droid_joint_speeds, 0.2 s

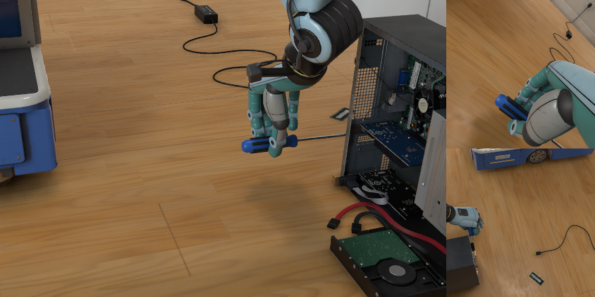R joints -64 97 15 39 41 56 -153, 441 614 94, 0 5 -100, -100 -7 0, 19, tips 18 38 148, 25 75 149, 4 74 150, -14 71 145, -33 71 130. Camera 1283 236 573, -83 29 -47, 32 95 3

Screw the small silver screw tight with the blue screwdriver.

[0.13, 0.50, -0.33, -0.46, 0.11, 0.67, 0.04, 0.97, 0.000, 0.005, -0.001, 0.000, 0.000, 0.000, 0.000, 0.000, 0.000, 0.000, 0.000, 0.000, 0.000, 0.000, 0.000]
